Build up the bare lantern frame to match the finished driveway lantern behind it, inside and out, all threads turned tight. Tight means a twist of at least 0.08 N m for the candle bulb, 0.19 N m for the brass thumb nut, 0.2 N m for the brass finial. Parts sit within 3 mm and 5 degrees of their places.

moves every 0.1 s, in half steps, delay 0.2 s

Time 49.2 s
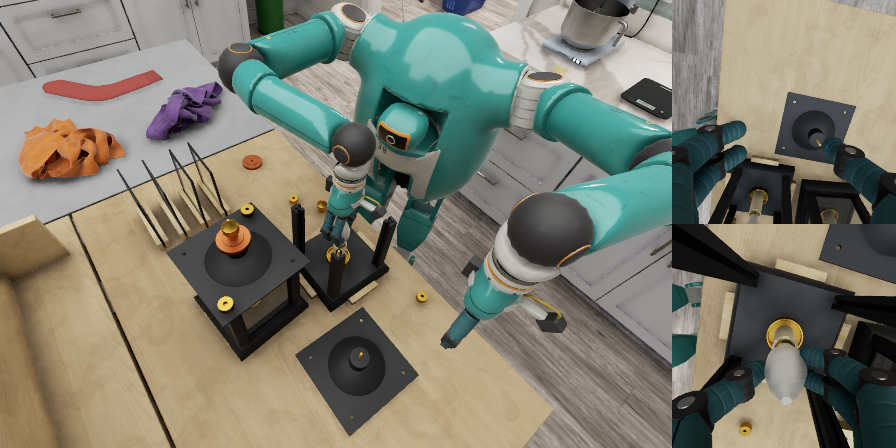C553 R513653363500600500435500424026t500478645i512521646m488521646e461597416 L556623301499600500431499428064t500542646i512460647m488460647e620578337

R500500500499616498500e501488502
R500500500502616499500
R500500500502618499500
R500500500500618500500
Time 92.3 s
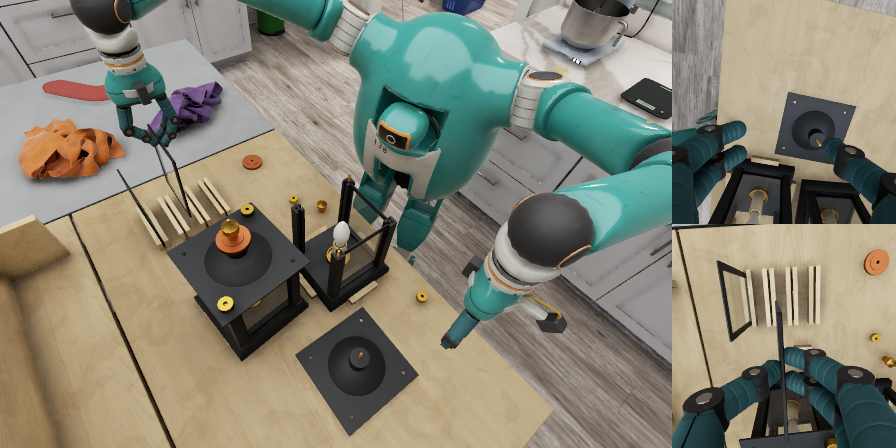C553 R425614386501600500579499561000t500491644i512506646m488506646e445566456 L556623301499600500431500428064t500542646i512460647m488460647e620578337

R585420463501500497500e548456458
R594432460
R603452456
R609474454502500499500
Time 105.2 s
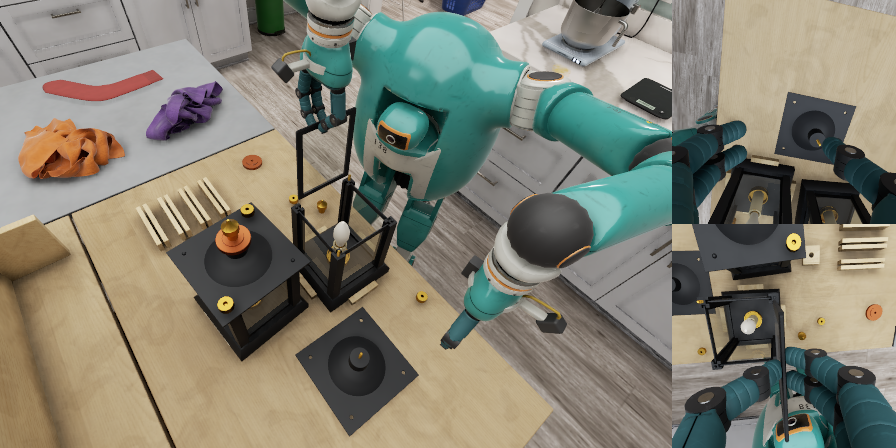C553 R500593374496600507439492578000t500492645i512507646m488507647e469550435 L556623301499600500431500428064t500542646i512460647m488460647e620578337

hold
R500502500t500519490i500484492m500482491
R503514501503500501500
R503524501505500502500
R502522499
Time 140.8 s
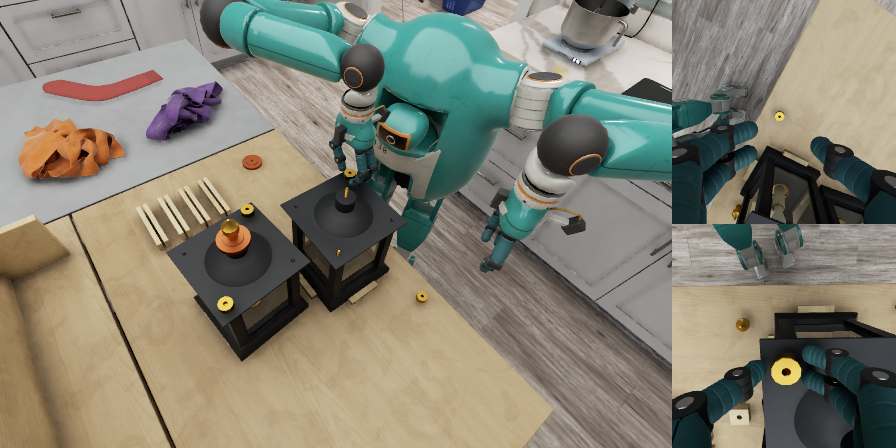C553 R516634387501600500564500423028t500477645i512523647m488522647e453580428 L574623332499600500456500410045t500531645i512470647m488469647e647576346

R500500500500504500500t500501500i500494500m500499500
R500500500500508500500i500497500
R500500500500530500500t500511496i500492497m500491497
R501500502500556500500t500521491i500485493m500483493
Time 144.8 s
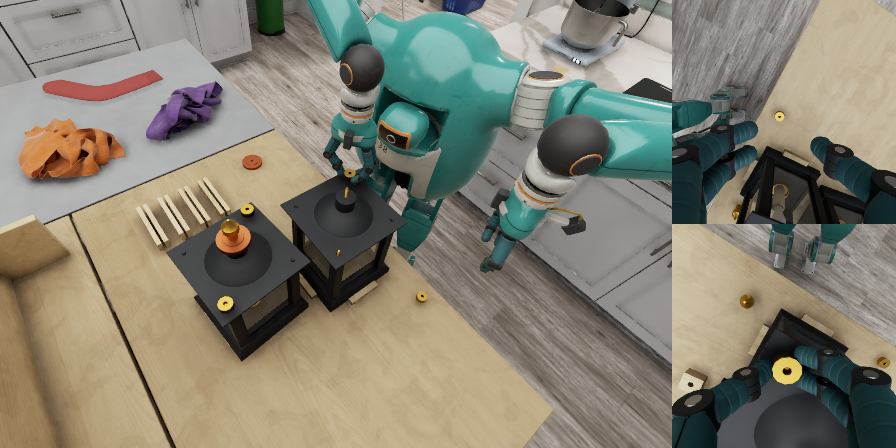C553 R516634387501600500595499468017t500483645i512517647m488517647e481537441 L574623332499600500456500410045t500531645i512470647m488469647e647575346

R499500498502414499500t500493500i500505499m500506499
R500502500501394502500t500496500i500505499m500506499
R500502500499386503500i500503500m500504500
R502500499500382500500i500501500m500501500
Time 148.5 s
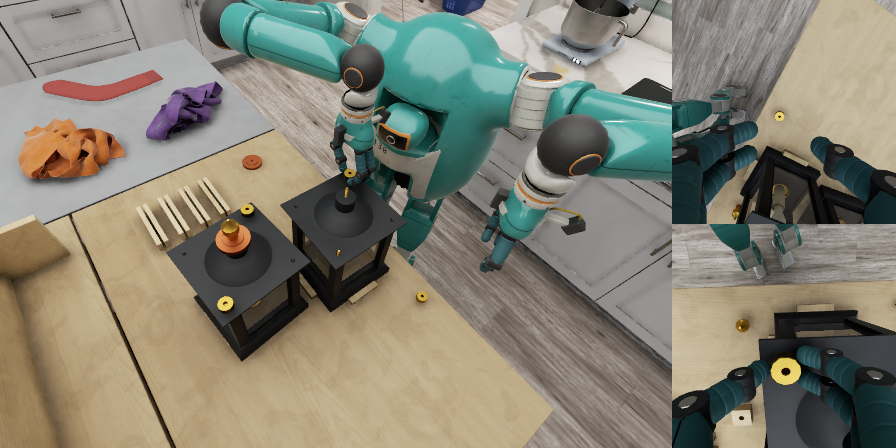C553 R516634387501600500562500422021t500480645i512518647m488519646e453580428 L574623332499600500456500410045t500531645i512470647m488469647e647576346

R500500500500554500500t500510496i500493497m500493497
R500500500500584500500t500520491i500485494m500485494e505478507
R500500500500606500500t500526486i500480491m500480491
R502500499500616500500m500482492e507470508
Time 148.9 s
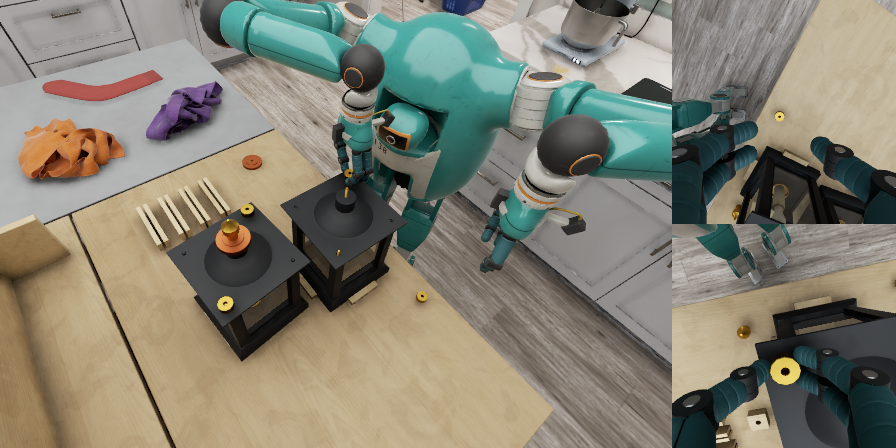C553 R516634387501600500543500410017t500481645i512516647m488517646e453579428 L574623332499600500456500410045t500531645i512470647m488469647e647576346

R502500499502616499500t500525487i500480491m500482492
R501498497502618499500t500524488m500482493
R501498497500616500500e510470509
R499498498500618500500
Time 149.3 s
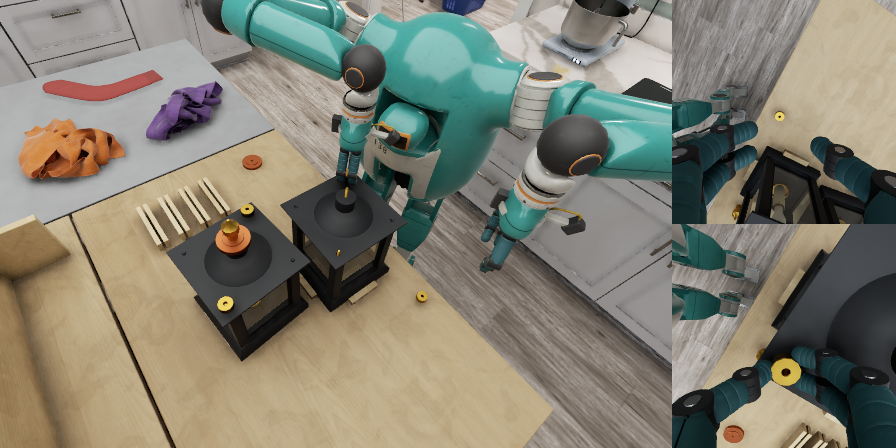C553 R516635388500600500463500407013t500484644i512514646m488515645e455574430 L574623333499600500456500410045t500531645i512470647m488469647e647576346

R499498498499618498500
R499498498499618498500e510470509
R499498498502618499500
R499498498502618499500
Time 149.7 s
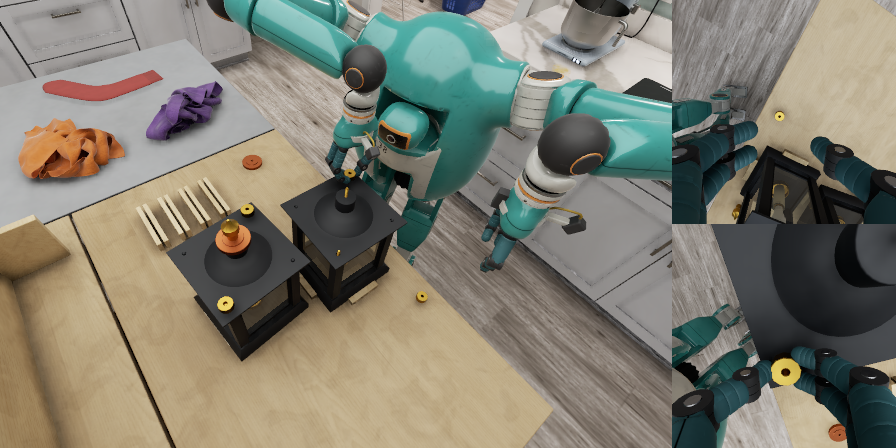C553 R516635387500600500405500468013t500484644i512514646m488514646e457568432 L574623333499600500456500410045t500531645i512470647m488469647e647575346

R499498498500618500500e515468511
R497498499500616500500
R497498499500618500500e518466513
R497500499499618498500
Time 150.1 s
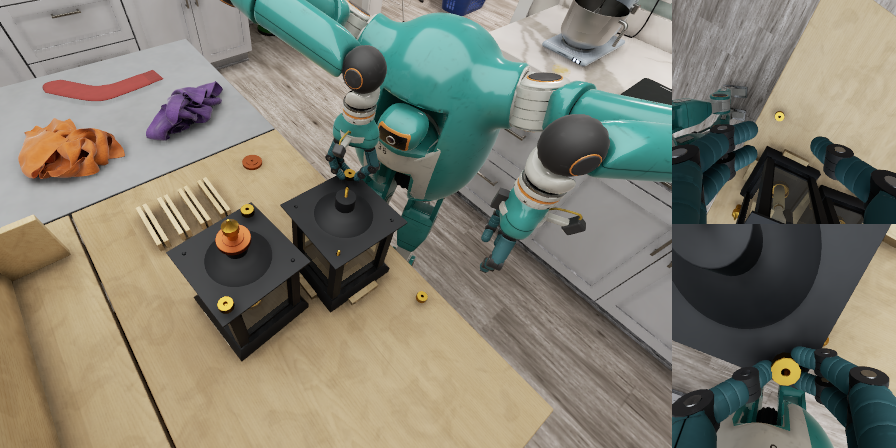C553 R516635387500600500414500552013t500484644i512514646m488514646e460562433 L574623332499600500456500410045t500531645i512470647m488469647e647576346

R497498499499616498500
R497498499500618500500e521466511
R497498499500618500500
R497498499500616500500e526466512
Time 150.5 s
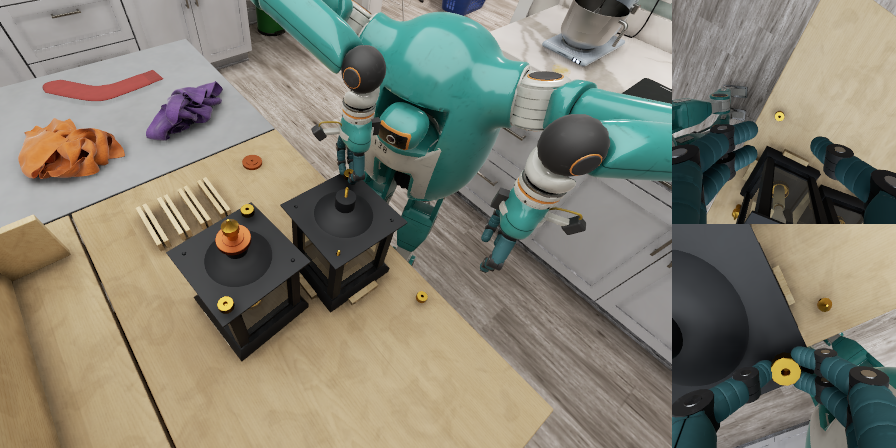C553 R516635387501600500485501599013t500484644i512514646m488514646e463555435 L574623332499600500456500410045t500531645i512470647m488469647e647575346

R497498499499618498500
R497498499499616498500e529464515
R497498499500618500500
R498498501500616500500
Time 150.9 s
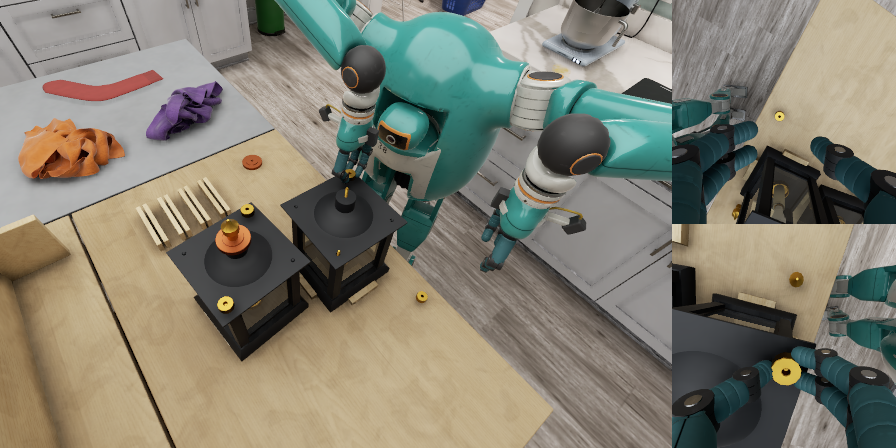C553 R516635387500600500566500575013t500484644i512514646m488515646e469548437 L574622333499600500456500410045t500531645i512470647m488469647e647575346

R498498501500612500500
R497498499500594500500
R497498499500572500500e534476506
R497498499500540500500
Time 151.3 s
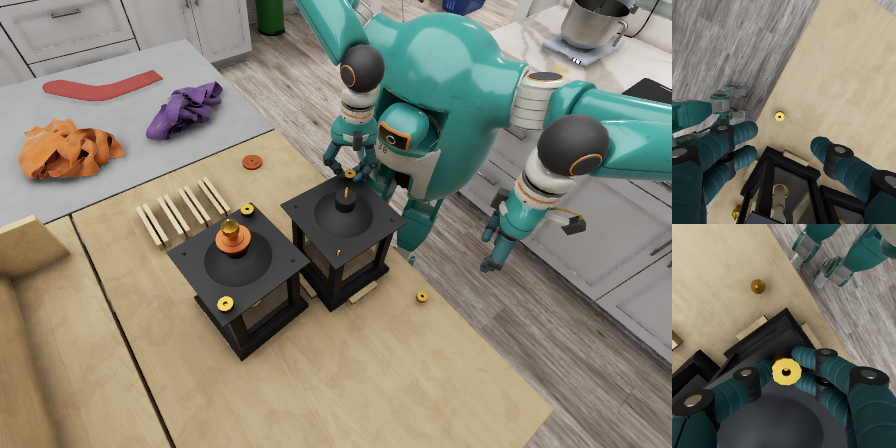C553 R516635387501600500600499499013t500484644i512514646m488515646e476541440 L574623332499600500456500410045t500531645i512470647m488469647e647576346

hold
hold
hold
Rt500518492i500484494m500486495
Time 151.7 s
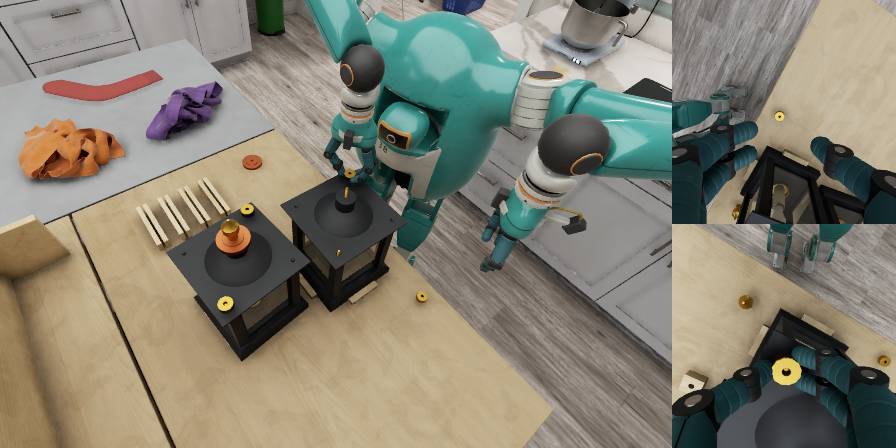C553 R516635387501600500594499465013t500484644i512514646m488515646e480538441 L574623333499600500456500410045t500531645i512470647m488469647e647575346

R497498499500494500500t500506497i500495498m500495498
Rt500499500i500501500m500501500
R497498499501490502500t500498500i500502500m500502500
R499498498501468502500t500497500i500503500m500503500
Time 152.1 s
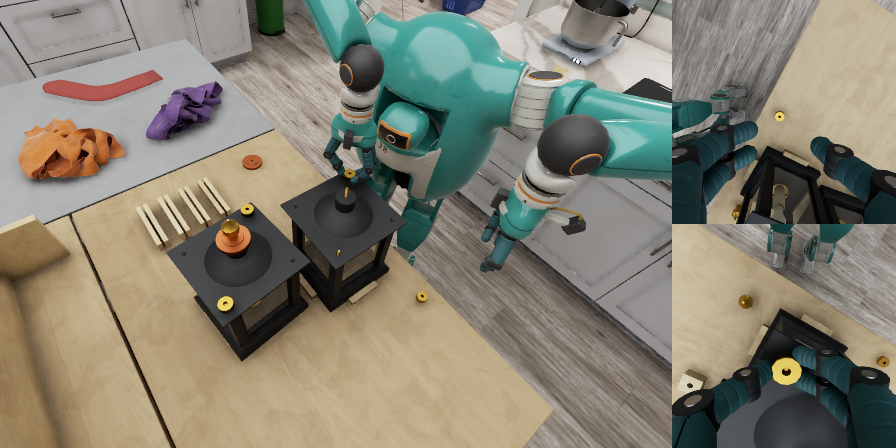C553 R516635387501600500594499467015t500483644i512515647m488515646e480538441 L574623333499600500456500410045t500531645i512470647m488469647e647575346

R499500498500442500500t500496500i500503500m500503500
R499500498500416500500t500494501i500505500m500505500
R500500500500394500500m500505500
R502500499500384500500t500497501
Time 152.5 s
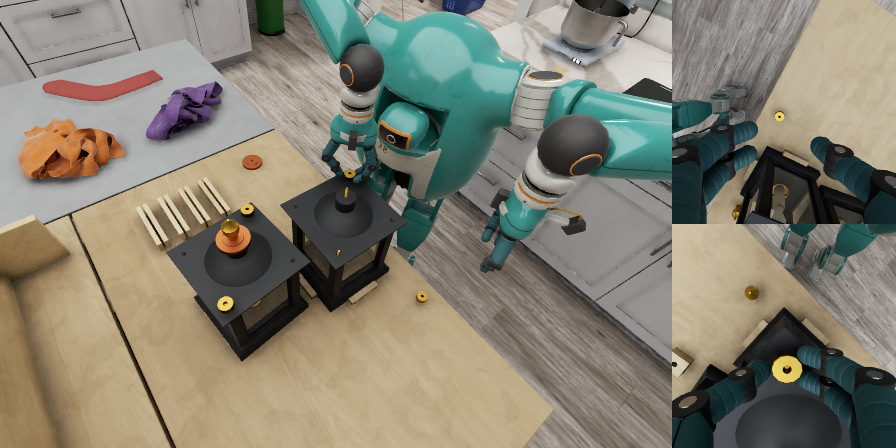C553 R516634387501600500600499497023t500480645i512520647m488519646e478540440 L574623332499600500456500410045t500531645i512470647m488469647e647575346

R502502499499382503500
R502500499499384503500e474530488
R502500499500384500500
R502500499500384500500
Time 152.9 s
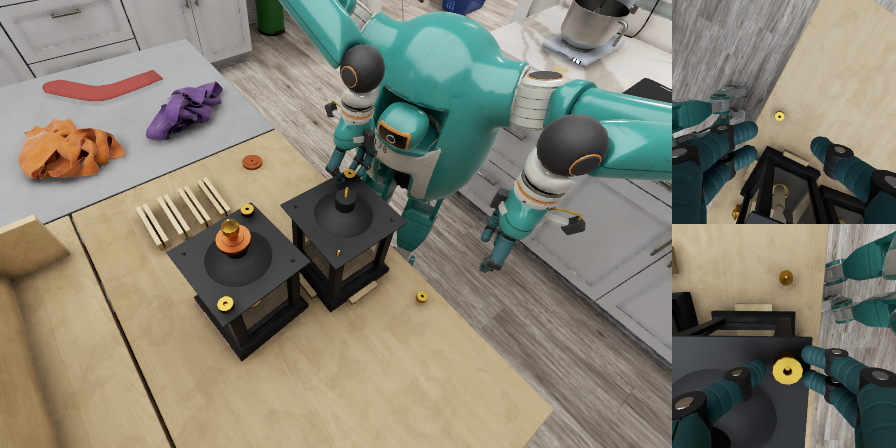C553 R516634387500600499568500574030t500476646i512523647m488523646e469548438 L574623332499600500456500410045t500531645i512470647m488469647e647575346

R502500499500384500500e479528491
R503500501500382500500
R503500501498382501500
R500500500498384501500
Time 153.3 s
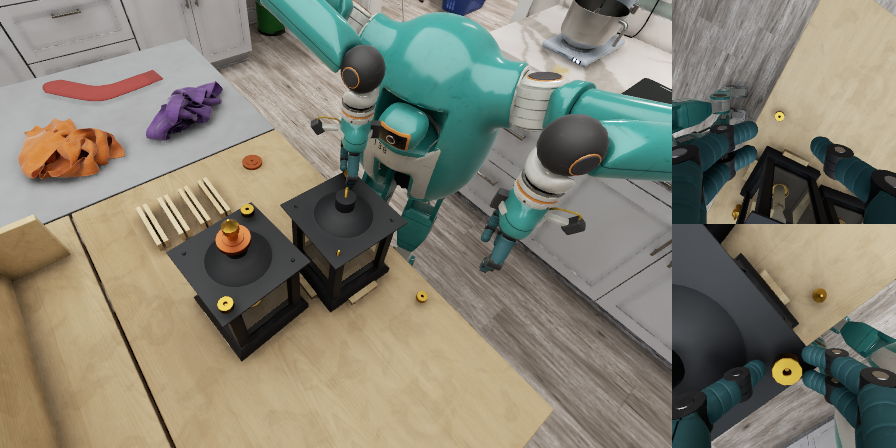C553 R516634387501600500487500599030t500476646i512523647m488523646e464554436 L574623332499600500456500410045t500531645i512470647m488469647e647576346

R501502502500384500500e486528490
R501502502501382502500
R501500502498382501500
R501500502500384500500e486528492
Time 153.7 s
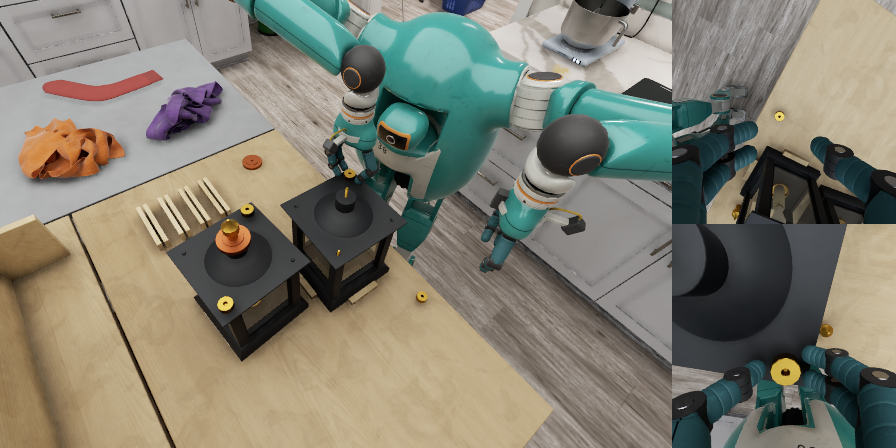C553 R516634387501600500416501554030t500476646i512523647m488523646e460561434 L574623332499600500456500410045t500531645i512470647m488469647e647576346

R501500502500384500500
R501500502498382501500e491524493
R501500502498384501500
R498500501500382500500
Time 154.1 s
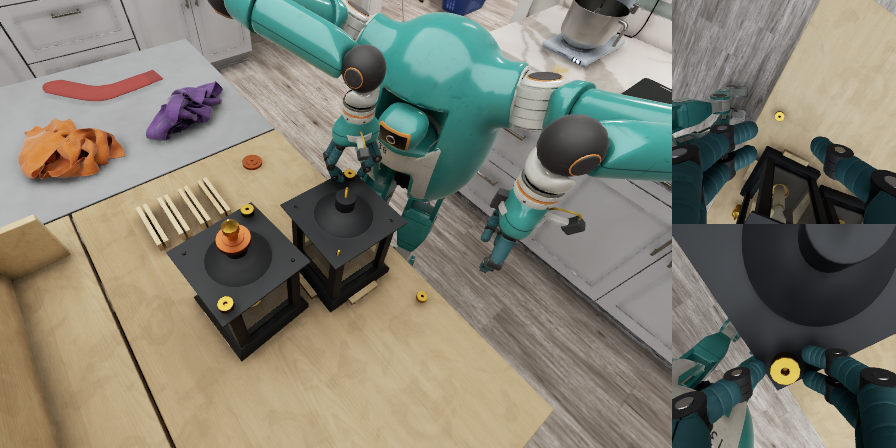C553 R516634387501600500404501471030t500476646i512523647m488523646e457567432 L574623332499600500456500410045t500531645i512470647m488469647e647576346

R498500501500382500500e493526492
R498500501498384501500
R500500500498382501500
R500502500501382502500e495526491
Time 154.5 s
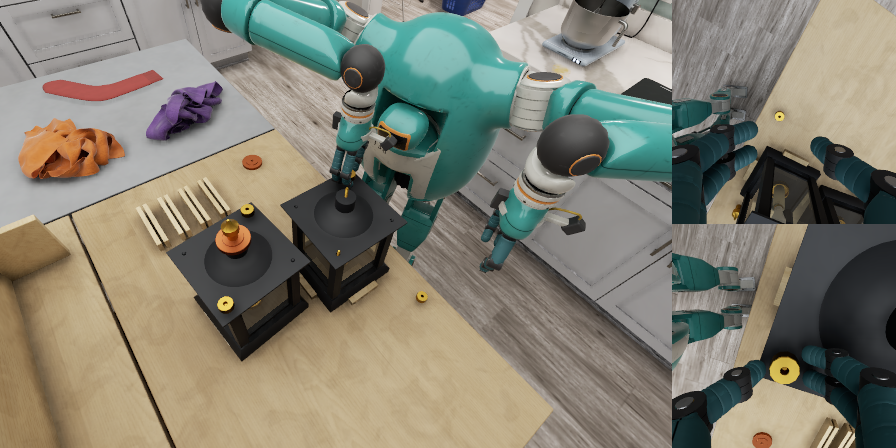C553 R516634387501600500461500408030t500476646i512523647m488523646e455573430 L574623332499600500456500410045t500531645i512470647m488469647e647576346

R500502500500386500500
R500500500500404500500
R498500501498430501500
R499498498498460501500
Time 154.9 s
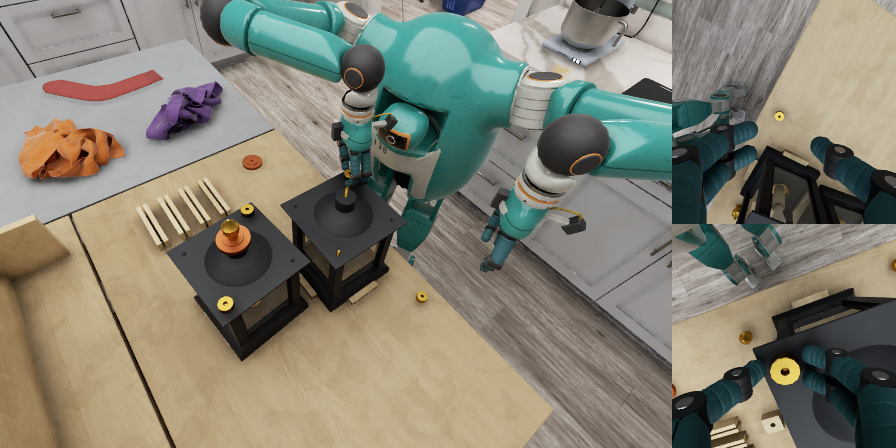C553 R516634387501600500544500410030t500476646i512523647m488523646e453579428 L574623332499600500456500410045t500531645i512470647m488469647e647576346

R500500500
hold
hold
R500500500500502500500t500505500i500495500m500496500
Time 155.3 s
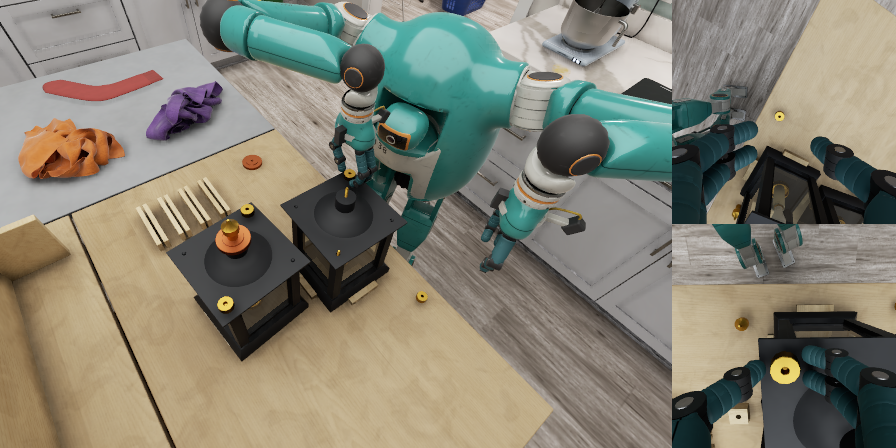C553 R516634387500600499565499424030t500476646i512523647m488523646e453582428 L574623332499600500456500410045t500531645i512470647m488469647e647576346

R501502502500504500500i500494500m500495500e501492502
R501502502500506500500t500505500
R498500501500506500500t500505500i500494500m500495500
R499498498500504500500t500505500i500494500m500495500
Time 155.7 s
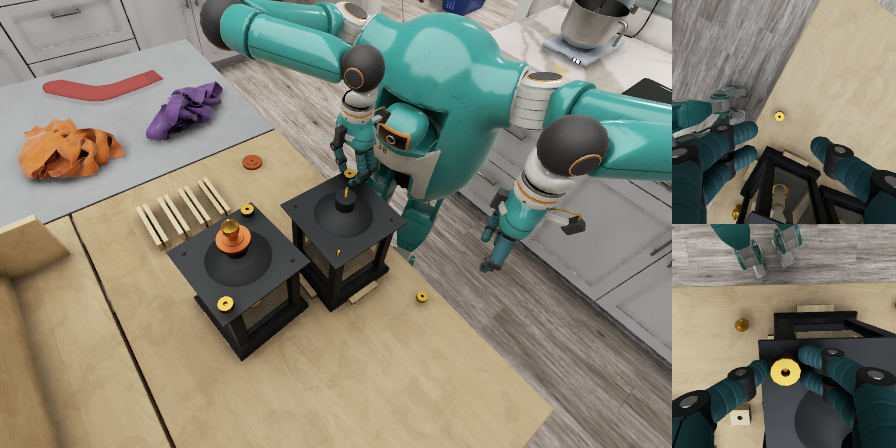C553 R516635388500600500563499422023t500480646i512519647m488520646e453581428 L574623332499600500456500410045t500531645i512470647m488469647e647576346

R500500500500508500500t500501500i500494500m500499500
R500500500500528500500t500510496i500492497m500493498
R500500500500552500500t500520490i500485493m500486494
R500500500502578499500t500528485i500480490m500479491
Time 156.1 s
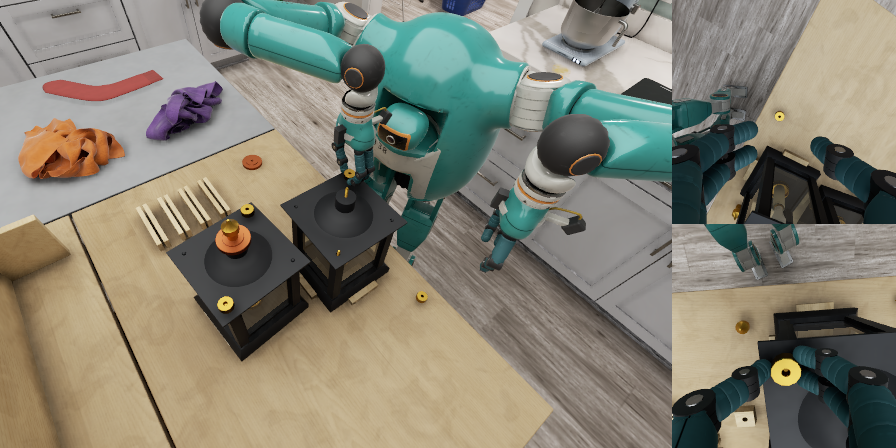C553 R516635388500600499558499418018t500481646i512516648m488518647e453580428 L574623332499600500456500410045t500531645i512470647m488469647e647576346

R500500500502598499500t500526486e505474509
R500498500500608500500t500526487i500480491m500480492
R500498500500610500500
R500498500502610499500
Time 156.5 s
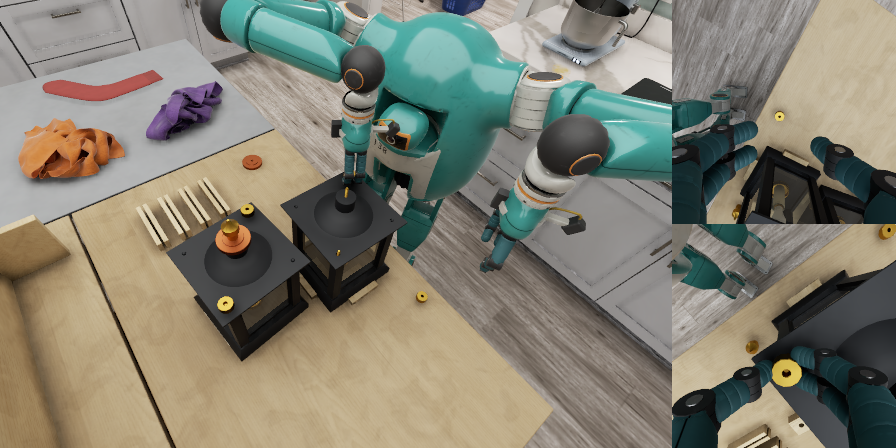C553 R516635388500600500500500400014t500484645i512514646m488516646e454577429 L574623332499600500456500410045t500531645i512470647m488469647e647576346

R499498498502610499500e509472507
R500498500500610500500
R498498501500608500500
R498498501502610499500e511472506
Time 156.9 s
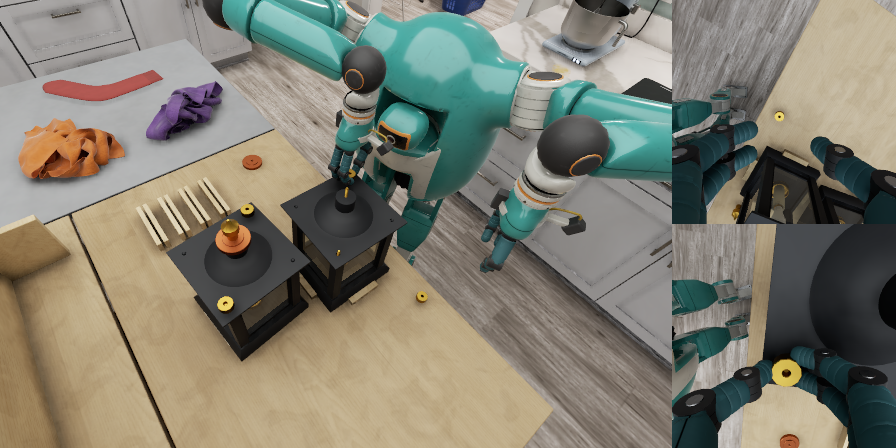C553 R517635387500600500427500432013t500484645i512514646m488516646e455572430 L574623332499600500456500410045t500531645i512470647m488469647e647575346

R498498501502610499500
R498498501500608500500
R498498501500610500500e512470510
R498498501500610500500
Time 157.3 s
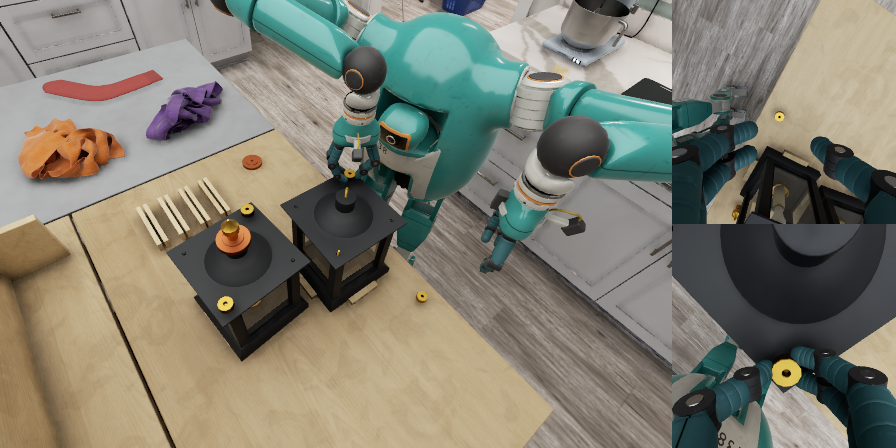C553 R517635387500600500400500506013t500484645i512514646m488516646e458566432 L574623332499600500456500410045t500531645i512470647m488469647e647576346

R498498501500610500500
R498498501501610497500e515470511
R498498501501610497500
R498498501500610500500
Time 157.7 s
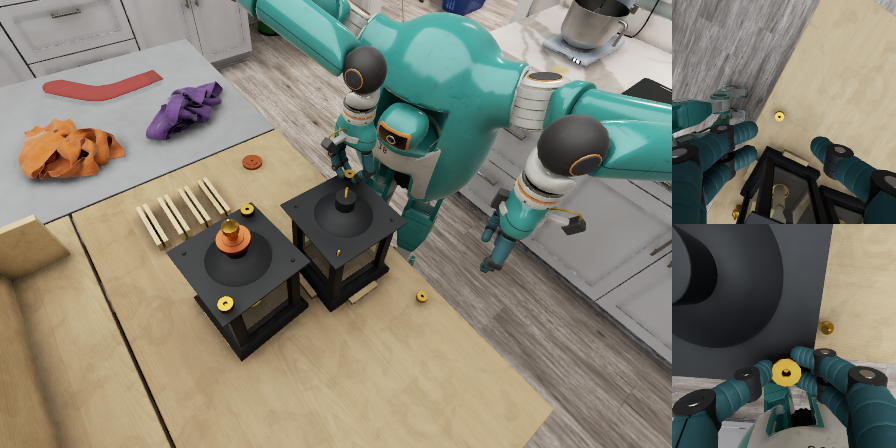C553 R516635387500600500436500577013t500484645i512514646m488516646e460561433 L574623332499600500456500410045t500531645i512470647m488469647e647576346

R499498503500610500500
R499498503500612500500e520466514
R500498500500612500500
R500498500500610500500
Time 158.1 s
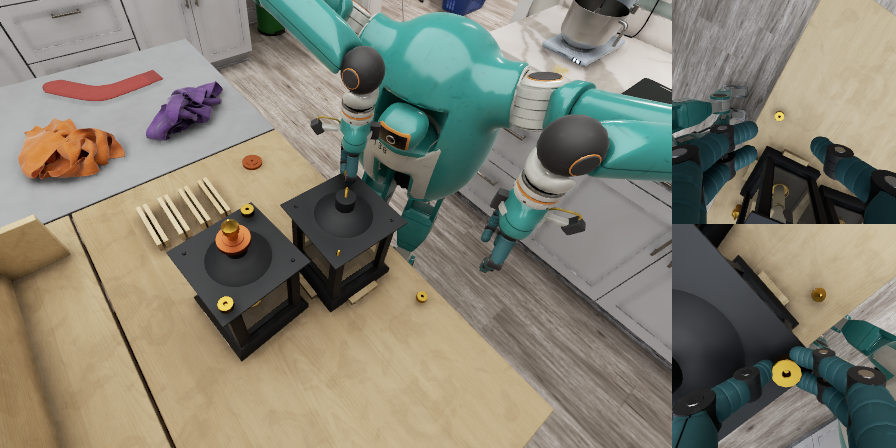C553 R516635387500600500513500599013t500484645i512513646m488516646e464555435 L574623332499600500456500410045t500531645i512470647m488469647e647576346

R500498500499606498500e528468511
R500498500499590498500
R502498499500568500500i500482492m500478491
R503498497500538500500
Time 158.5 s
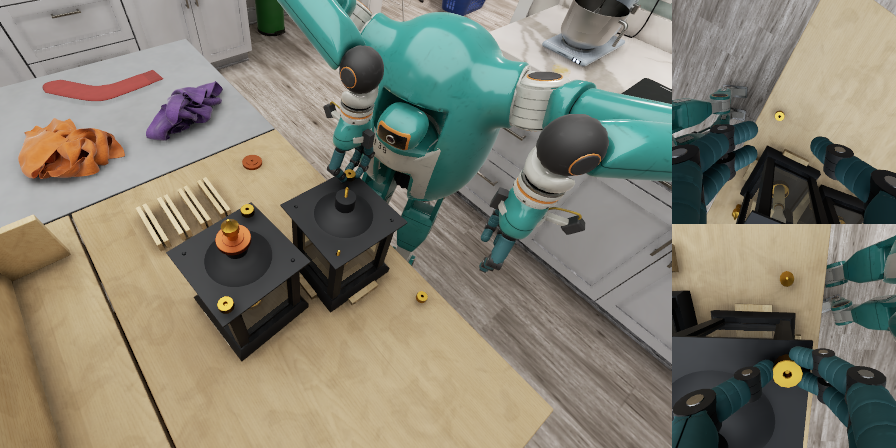C553 R515635387500600500579500561013t500484645i512512646m488517647e469548438 L574623333499600500456500410045t500531645i512470647m488469647e647576346

Ri500488494m500475489
hold
hold
R503496492497526499500
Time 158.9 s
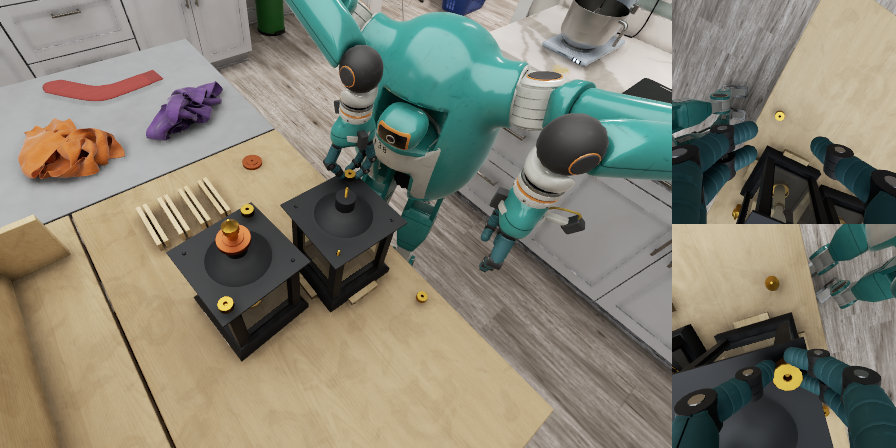C553 R515635388500600500591500541010t500486645i512508645m488518647e471545439 L574623333499600500456500410045t500531645i512470647m488469647e647576346

R503496492497550499500
R503496492498560501500
R503496492500556500500i500492496m500472488
R501496491500536500500
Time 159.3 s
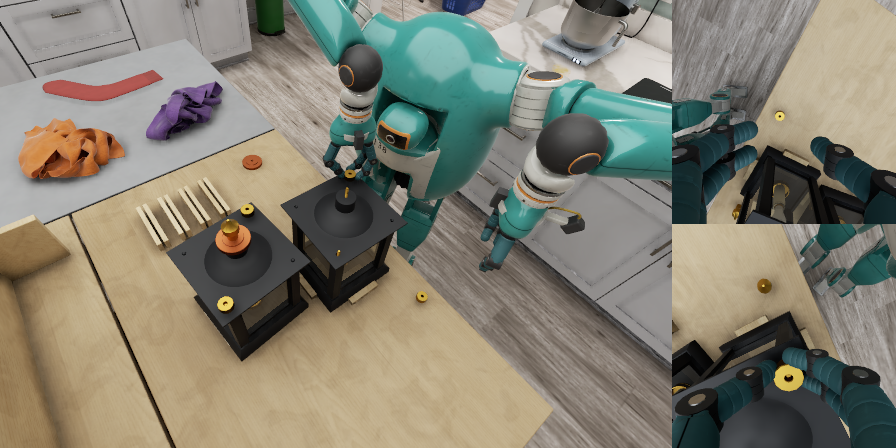C553 R515635388501600500598499519010t500486644i512507644m488520647e473544439 L574623333499600500456500410045t500531645i512470647m488469647e647576346

R500496489498514501500
Ri500495497m500470486
hold
Rt500518491i500497498m500476490 L499504498
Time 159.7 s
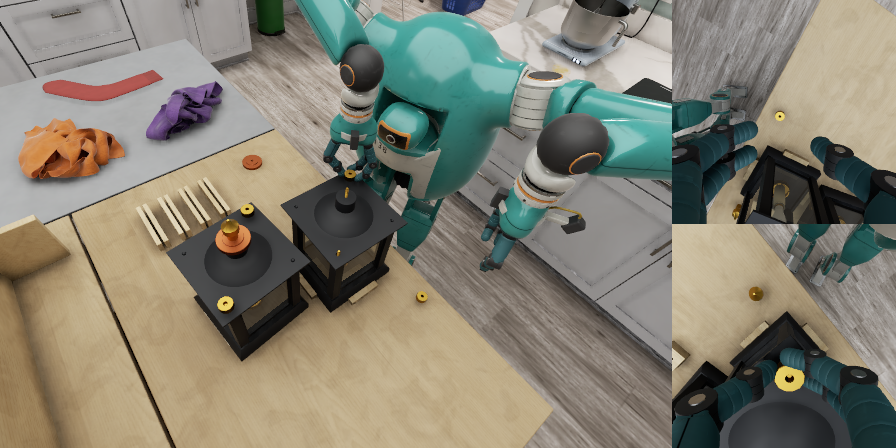C553 R516635389500600500600500498009t500486644i512505644m488521647e475541440 L574623333499600500456500410045t500531645i512470647m488469647e647576346

Rt500506498i500499500m500491498 L496520500
R500494489t500499500i500501500m500501500 L491542504
Rt500498500i500502500m500502500 L484568508e492514490
R500492489t500497500i500503500m500502500 L479590512e486518486
R501474491t500496500i500505500m500503500 L476604516m500501500
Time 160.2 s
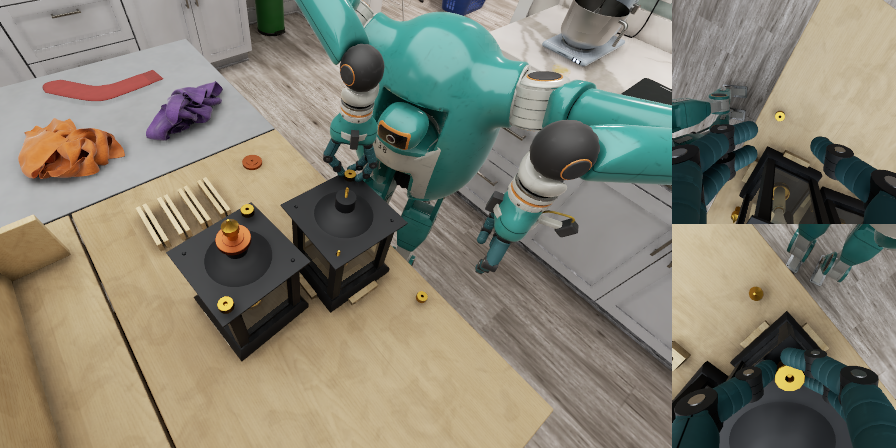C553 R515635389500600500600500497012t500485645i512506644m488523648e476541440 L573627333499600500456500410045t500531645i512470647m488469647e647577345

R496458495t500490500i500519501m500508499 L472610517
R480454510497494499500t500490500i500523501e485488540 L472610517
R461466532500488500500i500518501m500502499 L474610516
R440480555502482499500t500496501i500507501m500497500 L475598518501500502500
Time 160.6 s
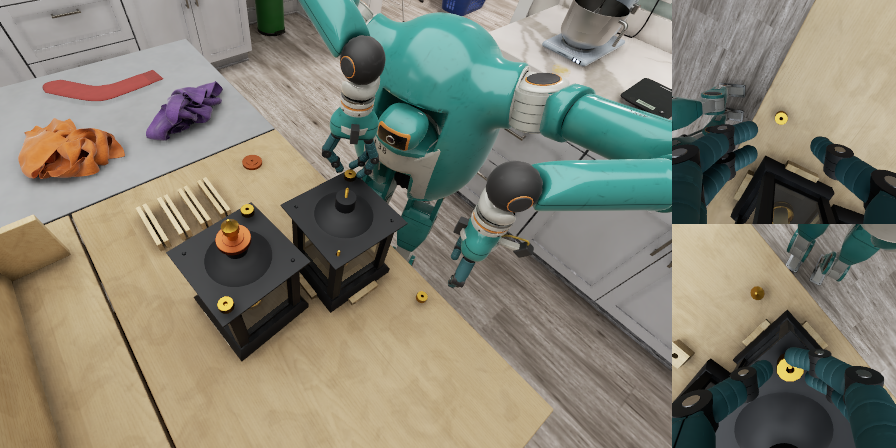C553 R515630388500600499600500497022t500480645i512512645m488527647e475540442 L568648337500600500456500410045t500531645i512470647m488470647e642583341

R423492568502476499500i500500501 L479586517
R415496575500474500500m500497500 L486562509
R414496578501474502500e426548599 L493540505
R413496580501474502500 L499522503
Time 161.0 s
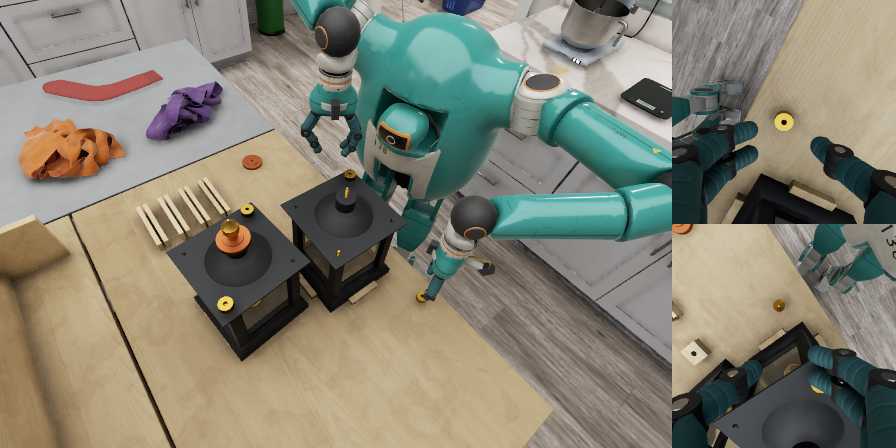C553 R503625399501600500600499510038t500472646i512528646m488528647e464542457 L563670340500600501457500410044t500531645i512470647m488470647e635593336

R410498579501474502500 L500512500
R410498579503474501500
R410496579503472501500
R412496578501472502500
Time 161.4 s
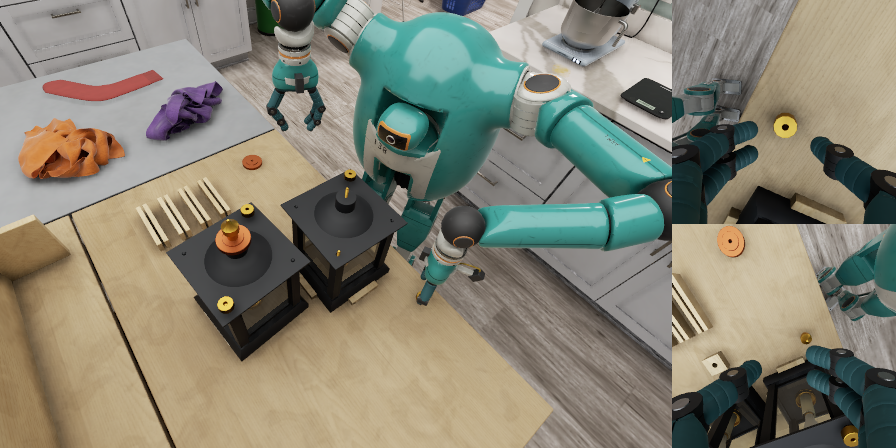C553 R485625416501600499596500529037t500472646i512527647m488527647e450554481 L562676340499600500457500410044t500531645i512470647m488470647e633596335

R412496578501474502500
R417496574503476501500
R426496565503480501500
R447498546503484501500 L500500500
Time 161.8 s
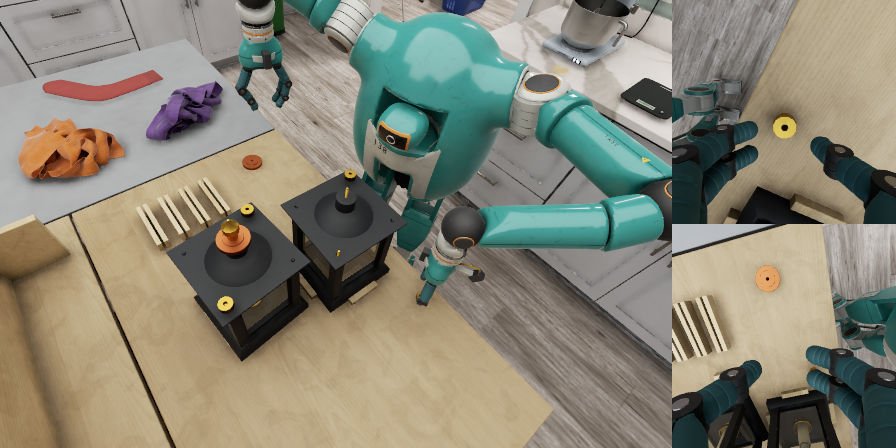C553 R466624433501600499588500548037t500472646i512526647m488527647e445572505 L562676340499600500457500410044t500531645i512470647m488470647e633596336

R466498530501490502500
R480498516501494502500
R492498507
R496498501
